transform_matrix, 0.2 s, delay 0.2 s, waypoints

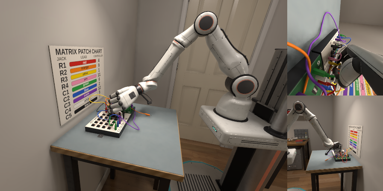R 751 -13 56, 84 -13 -53, 15 99 0, 0, tips 23 54 155, 26 78 158, 9 64 89, -14 61 79, -31 59 72. Base. Camera 557 677 413, 0 -94 -34, -100 -3 9
matrix: -0.520 0.154 0.840 0.751 0.080 0.988 -0.132 -0.013 -0.850 -0.001 -0.526 0.056; gripper: 0.000; thumb: 0.023 0.054 0.155; index: 0.026 0.078 0.158; middle: 0.009 0.064 0.089; ring: -0.014 0.061 0.079; little: -0.031 0.059 0.072
base: 0.000 0.000 0.000

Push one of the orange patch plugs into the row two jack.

matrix: -0.518 0.155 0.841 0.749 0.083 0.988 -0.131 -0.013 -0.851 0.002 -0.524 0.052; thumb: 0.028 0.079 0.140; index: 0.031 0.053 0.141
